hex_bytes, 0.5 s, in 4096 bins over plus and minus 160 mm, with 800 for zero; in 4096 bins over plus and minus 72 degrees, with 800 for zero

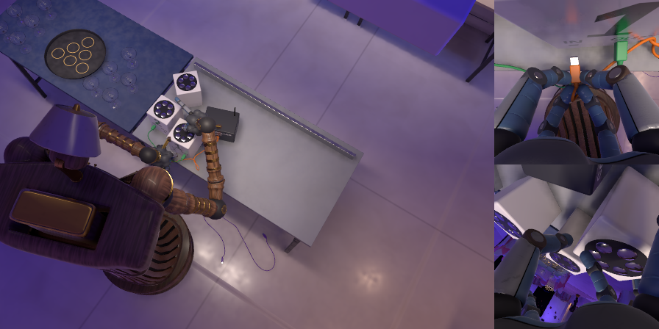R -199 1898 958, -34 82 47, -76 5 -65, 23, tips 0 -22 179, 146 0 157, 0 21 179, -144 0 160. L -336 2049 802, 19 93 31, 95 -26 18, 15, tips 0 20 178, 20 -4 178, -1 -15 176, -14 0 175. Base. Camera 2877, 5 93 35, 100 -5 0

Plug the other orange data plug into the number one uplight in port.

845809866800800800E1B80080080080080080080080080080080080088488082A7F9808810FFF800800800800800800800800800800800800800800800
